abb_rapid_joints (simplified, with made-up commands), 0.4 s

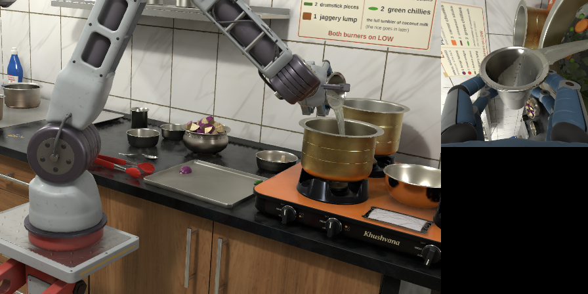R joints 61 16 115 94 66 46, 774 -372 302, 97 14 -21, -20 -11 -97, 61, tips 18 -38 146, 18 39 146, -18 36 146, -18 -36 146. Torso joints 336. Camera -476 -845 509, 83 49 -27, 53 -85 6
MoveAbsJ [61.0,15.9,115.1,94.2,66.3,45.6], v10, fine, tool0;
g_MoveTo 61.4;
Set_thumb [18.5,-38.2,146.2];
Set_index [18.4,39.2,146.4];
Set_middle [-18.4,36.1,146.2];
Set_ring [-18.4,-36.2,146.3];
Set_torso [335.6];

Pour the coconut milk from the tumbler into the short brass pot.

MoveAbsJ [62.5,19.2,113.7,95.8,71.6,54.0], v40, fine, tool0;
g_MoveTo 46.6;
Set_thumb [18.4,-17.6,141.4];
Set_index [18.4,10.1,139.4];
Set_middle [-18.4,6.0,138.2];
Set_ring [-18.4,-6.5,138.3];
